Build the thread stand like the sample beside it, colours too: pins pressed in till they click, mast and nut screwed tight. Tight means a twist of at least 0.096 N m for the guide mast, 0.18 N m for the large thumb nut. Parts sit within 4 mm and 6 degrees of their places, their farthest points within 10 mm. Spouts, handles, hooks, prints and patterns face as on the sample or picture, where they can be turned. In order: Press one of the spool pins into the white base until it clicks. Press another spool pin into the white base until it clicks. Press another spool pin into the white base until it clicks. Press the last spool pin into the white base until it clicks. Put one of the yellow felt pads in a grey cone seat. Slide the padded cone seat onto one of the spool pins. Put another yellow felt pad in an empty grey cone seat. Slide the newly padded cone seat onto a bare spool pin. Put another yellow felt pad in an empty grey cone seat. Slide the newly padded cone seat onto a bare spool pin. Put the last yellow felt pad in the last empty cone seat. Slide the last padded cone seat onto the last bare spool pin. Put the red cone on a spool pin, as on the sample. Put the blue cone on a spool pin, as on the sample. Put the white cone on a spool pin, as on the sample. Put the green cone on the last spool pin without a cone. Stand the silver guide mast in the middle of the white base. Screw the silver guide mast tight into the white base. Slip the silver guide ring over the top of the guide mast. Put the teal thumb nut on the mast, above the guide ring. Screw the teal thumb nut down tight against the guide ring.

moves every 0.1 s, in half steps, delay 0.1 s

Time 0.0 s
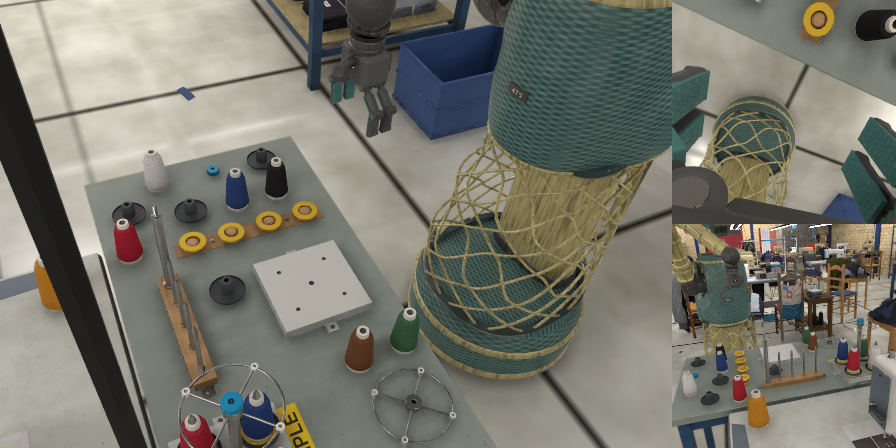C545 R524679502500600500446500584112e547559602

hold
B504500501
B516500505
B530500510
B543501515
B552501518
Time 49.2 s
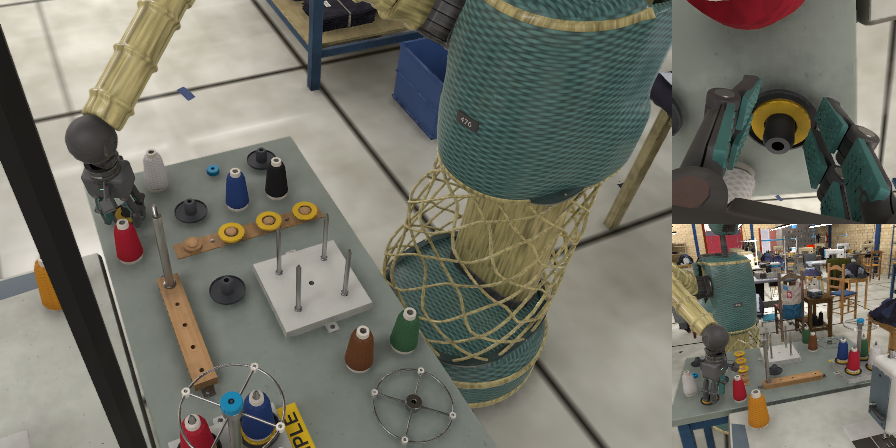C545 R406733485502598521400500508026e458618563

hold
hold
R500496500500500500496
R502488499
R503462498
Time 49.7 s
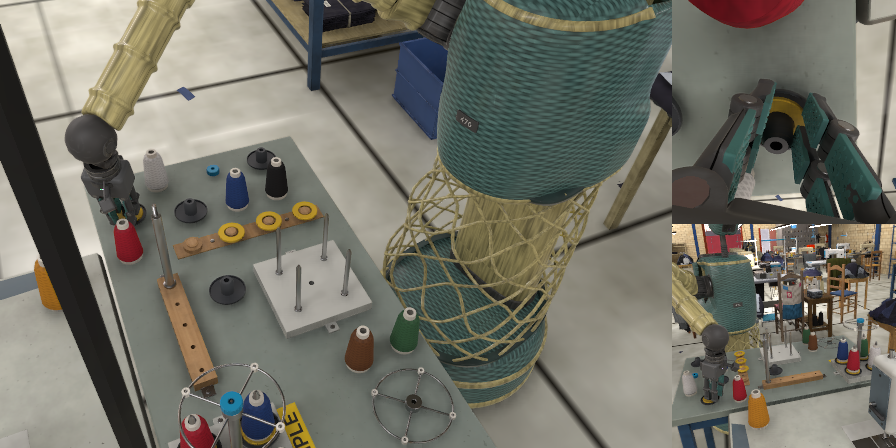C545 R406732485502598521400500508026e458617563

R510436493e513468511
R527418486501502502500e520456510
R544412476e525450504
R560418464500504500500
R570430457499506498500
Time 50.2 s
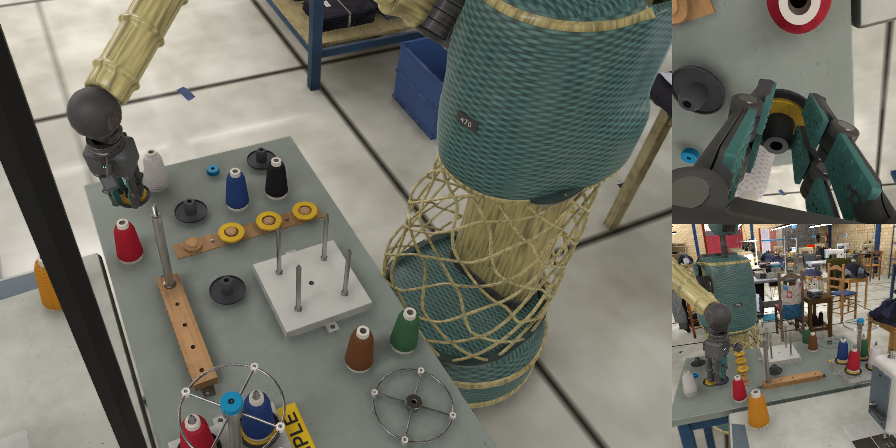C545 R414712480501598520401499510026e464605564

R579442455502506499500
R582450453502506499500e530462476
R586456448500508500500e530466476
R589460448499508498500e530468473
R589464448500506497500e532470469
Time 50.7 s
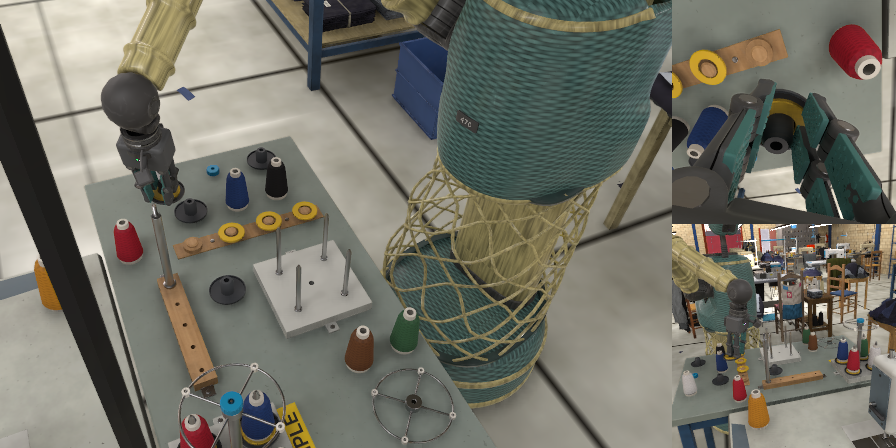C545 R437699467502598520401499517026e473594558

R590470447500506497500e531474465
R590474447500508500500e533474464
R590474447500508500500e533476464
R589478448499506498500
R582482453499506498500
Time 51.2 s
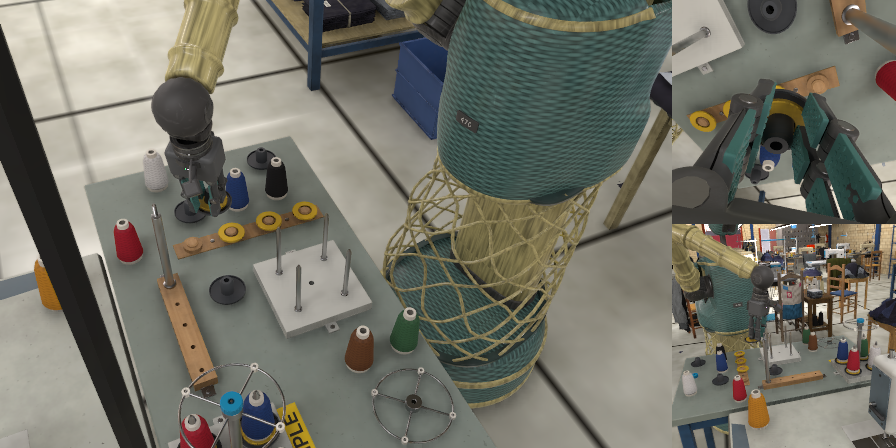C545 R461692453504598520403499523026e482587548

R563488464
R540492476500504500500
R517498490
R505500496
hold
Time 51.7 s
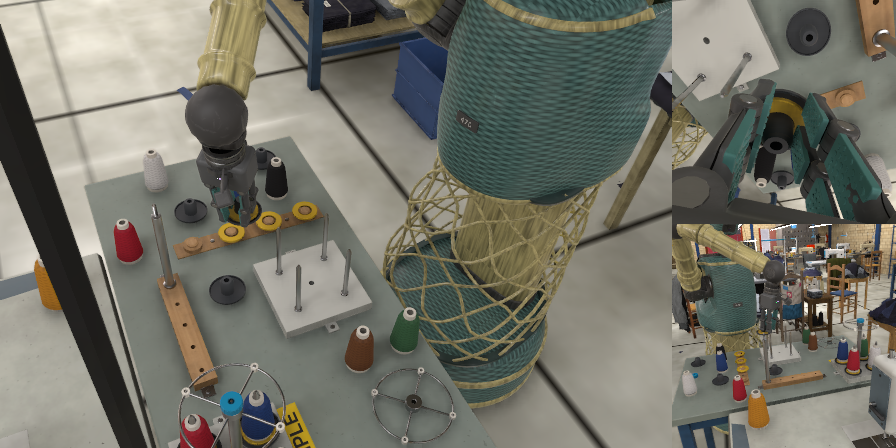C545 R471690447505598520403499526026e487585543

hold
R514500499
R530500498
R554502496e511492495
R570508494502500499500
R564522496
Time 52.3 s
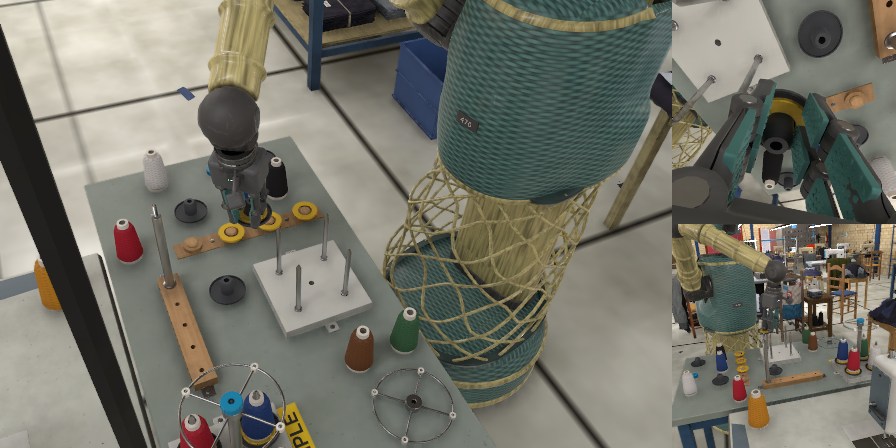C545 R479691446504598520403499525026e489583542

R542532497
R520532498499500498500
R506530501
R500536500
R500548500
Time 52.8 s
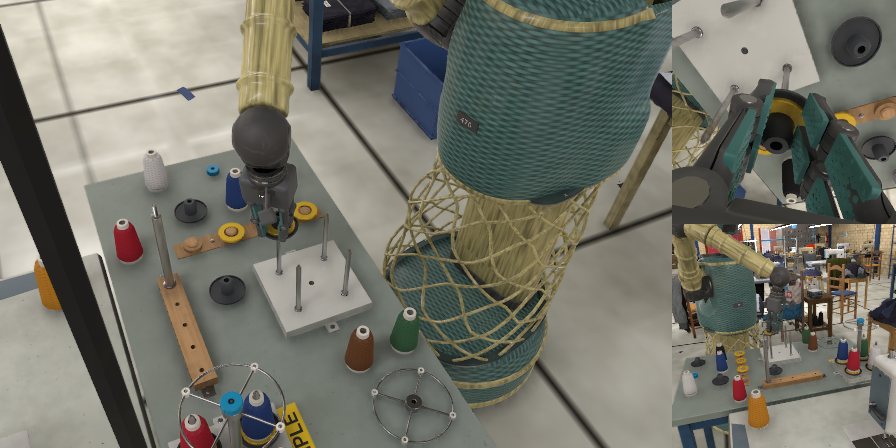C545 R487699446505598520403500525026e490585538

R500564500e485528479
R500576500e482536476
R500582500e485538472
R502578499e487536472
R503562500e491528477
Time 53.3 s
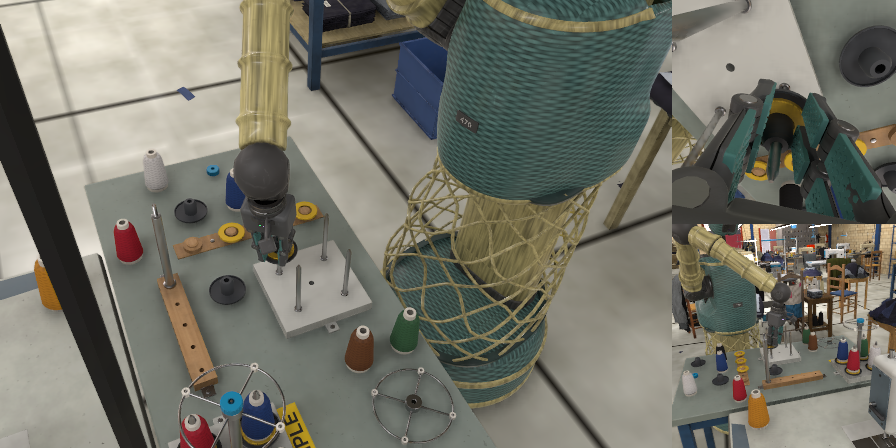C545 R487718446506598521403500525026e486594531

R503546500e493522483
R501530502
R500518500
R500508500
hold
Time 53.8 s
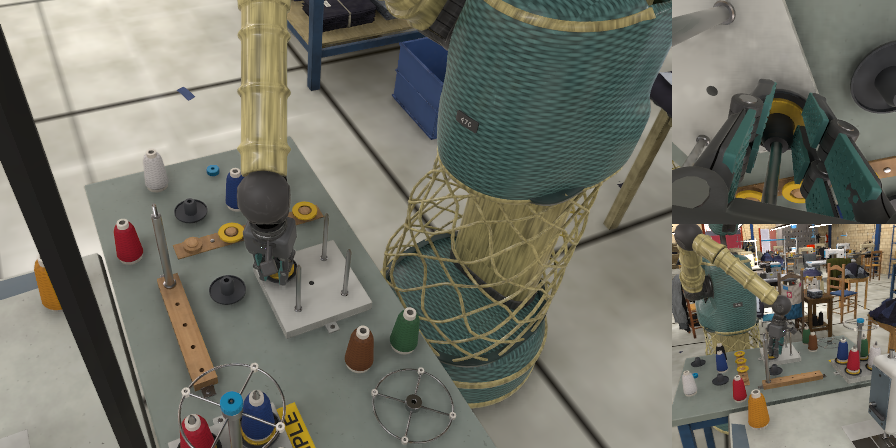C545 R487728446505598520403500525026e484597528

hold
R500500500500500500518
hold
hold
hold
hold
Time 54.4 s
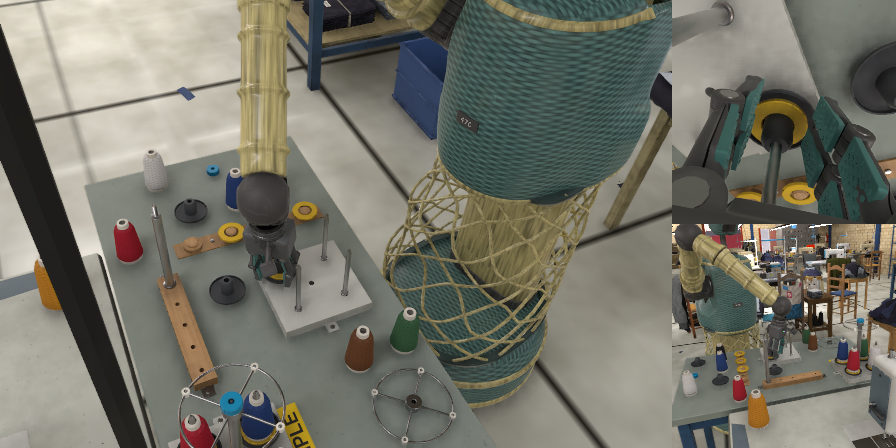C545 R487728446505598520403500525044e484597528

hold
R503488500
R503474500
R500450500
R499430498
R499416498e511464532
